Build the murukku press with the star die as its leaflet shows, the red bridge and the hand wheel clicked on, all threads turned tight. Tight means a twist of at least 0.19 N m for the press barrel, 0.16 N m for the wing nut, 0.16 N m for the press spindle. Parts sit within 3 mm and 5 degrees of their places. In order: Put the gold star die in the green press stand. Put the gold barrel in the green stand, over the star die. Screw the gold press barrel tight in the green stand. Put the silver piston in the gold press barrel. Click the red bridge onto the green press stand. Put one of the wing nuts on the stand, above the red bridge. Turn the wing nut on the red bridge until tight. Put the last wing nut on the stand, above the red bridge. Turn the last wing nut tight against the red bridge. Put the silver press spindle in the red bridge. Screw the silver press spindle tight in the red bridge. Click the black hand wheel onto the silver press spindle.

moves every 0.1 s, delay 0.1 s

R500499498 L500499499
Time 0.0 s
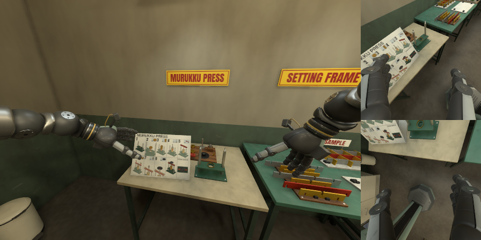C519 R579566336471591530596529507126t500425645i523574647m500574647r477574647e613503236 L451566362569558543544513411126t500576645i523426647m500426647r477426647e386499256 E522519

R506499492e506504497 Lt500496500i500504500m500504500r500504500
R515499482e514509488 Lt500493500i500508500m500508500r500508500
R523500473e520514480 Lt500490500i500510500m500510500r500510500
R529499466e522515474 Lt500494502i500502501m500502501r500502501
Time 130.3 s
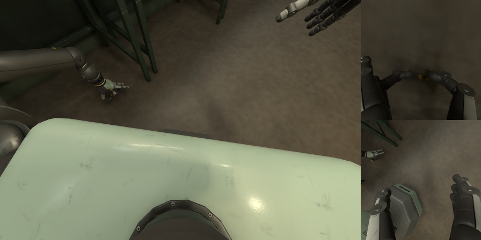C569 R579550342465591522591529529126t500425645i523574647m500574647r477574647e627498254 L394670358501600504434504425029t500525629i523400631m500478631r477404635e369553300 E509569

Lr500496497
Lr500496496
Lr500496496
Lr500497497
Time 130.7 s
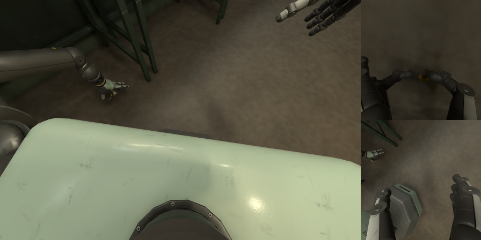C569 R579550342465591522591529529126t500425645i523574647m500574647r477574647e627498254 L394670358501600505434504425029t500525629i523398629m500478631r477400631e369553300 E509569

hold
hold
hold
hold
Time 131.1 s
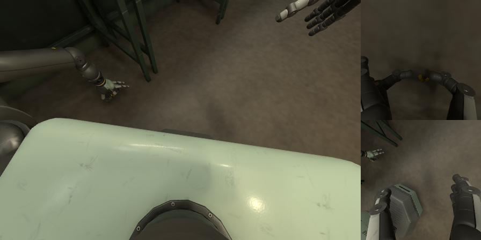C569 R579550342465591522591529529126t500425645i523574647m500574647r477574647e627498254 L394670358501600505434504425029t500525629i523398629m500478631r477398629e370553300 E509569

hold
L491503505500504501500t500502500m500498500
L482509511499508501500t500505500m500494500
L477514514498510500500t500509500m500491500
L476517514498510500500
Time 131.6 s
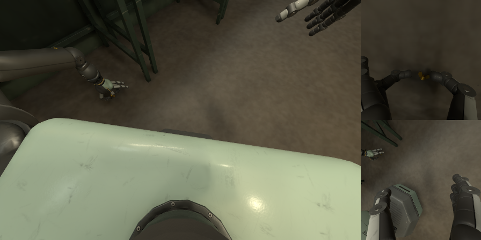C569 R579550342465591522591529529126t500425645i523574647m500574647r477574647e627498254 L389673361501600503429503430035t500527629i523398629m500474631r477398629e371554302 E509569

L479522512498509501500
L484524510499507501500
L490521506500504501500t500501500
L494516502500502501500
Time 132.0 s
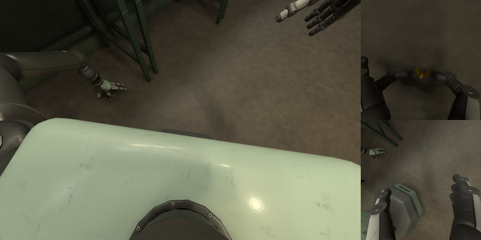C569 R579550342465591522591529529126t500425645i523574647m500574647r477574647e627498254 L381682366501600500421501439047t500533629i523398629m500468631r477398629e378560309 E509569

L498508501
hold
hold
hold
L501501500
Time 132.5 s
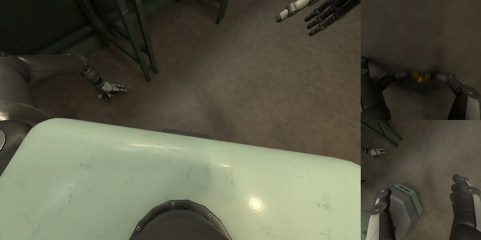C569 R579550342465591522591529529126t500425645i523574647m500574647r477574647e627498254 L380686367500600500420500440047t500534629i523398629m500468631r477398629e380563311 E509569

L501503500
L500503500
L500503500
L500504500
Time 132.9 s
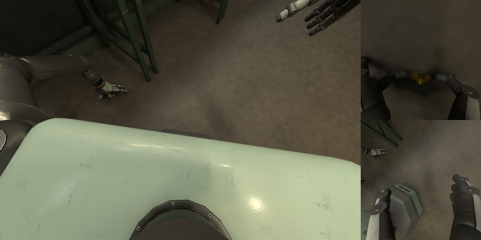C569 R579550342465591522591529529126t500425645i523574647m500574647r477574647e627498254 L380687367500600500420500440047t500534629i523398629m500468631r477398629e381564311 E509569

L500499500
hold
hold
hold
